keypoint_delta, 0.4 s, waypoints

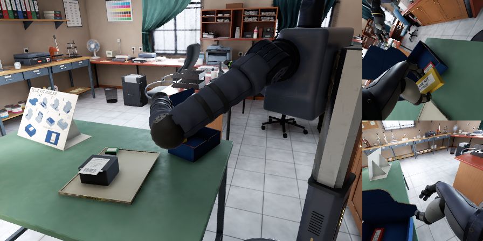R 146 365 1315, -57 74 -35, -53 0 85, 36, tips 15 22 124, 23 72 125, 6 72 125, -9 40 66, -21 39 60. L -34 465 976, -17 98 14, -68 -1 -73, 45, tips 15 -14 125, 24 -74 125, 7 -74 125, -10 -41 56, -22 -41 52. Base. Camera 1425, -1 37 93, 100 1 0

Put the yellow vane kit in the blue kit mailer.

R500500501502501495498501503t500500500i500500500m500499500r500500500l500500499 L563507602511500507486499490t500487499i499506499m500507498r500498499l500499499 B500500500
